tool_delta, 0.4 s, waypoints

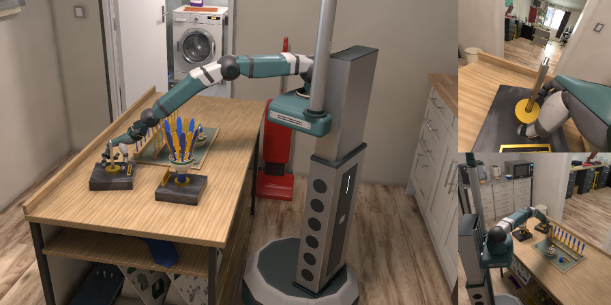R -424 822 1510, -14 90 -40, -95 -1 30, 44, tips 15 6 124, 15 87 126, 6 43 73. Base. Camera 882, 1 45 90, 100 -3 0

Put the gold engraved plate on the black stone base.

R483489441499497502486t500513500i500489500m500500502 B500500500
